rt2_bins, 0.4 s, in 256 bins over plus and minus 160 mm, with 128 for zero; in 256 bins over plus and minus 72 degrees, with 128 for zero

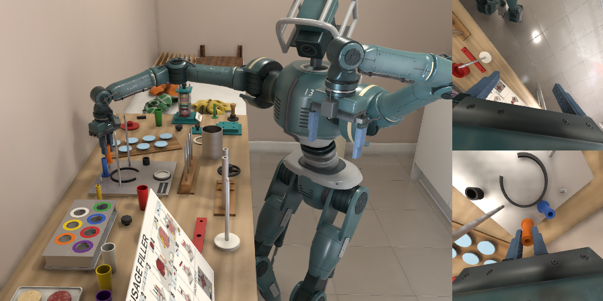R 508 -551 91, 0 0 -100, 96 27 0, 19. L 400 338 389, 0 0 -100, 0 100 0, 110. Base. Camera 1225 862 826, -61 -66 -43, -73 68 1

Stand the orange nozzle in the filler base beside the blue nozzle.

0 128 128 121 128 128 128 255 128 128 128 128 128 128 0 128 128 128
